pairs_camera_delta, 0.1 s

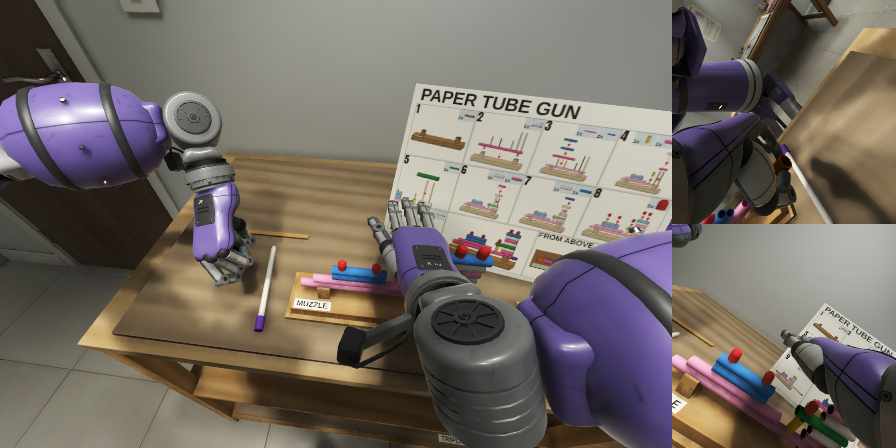R 91 69 391, 3 38 92, 9 -92 38, 29, tips 56 104 74, 27 143 97, 5 153 102, -18 145 98. L -145 68 433, 38 62 69, 12 -77 63, 7, tips 17 -31 106, 18 -61 108, 7 -45 63, -10 -43 56. Base. Head 28 46. Camera 432, 0 -69 -72

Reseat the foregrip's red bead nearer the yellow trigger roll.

R: position x=-18 y=-33 z=-39 rotation rx=-11.5 ry=+0.0 rz=+1.4 grip=+1 thumb thumb_x=+0 thumb_y=+0 thumb_z=+0 index index_x=+0 index_y=+0 index_z=+0 middle middle_x=-1 middle_y=+0 middle_z=+0 ring ring_x=+0 ring_y=+0 ring_z=+0 | L: position x=+0 y=+0 z=+0 grip=-7 thumb thumb_x=+0 thumb_y=-4 thumb_z=-3 index index_x=+1 index_y=+8 index_z=-4 middle middle_x=+0 middle_y=+0 middle_z=+0 ring ring_x=+0 ring_y=+0 ring_z=+0 | base forward=+0 left=+0 turn_left=+0.0 | head pan=-0.1 tilt=+0.0
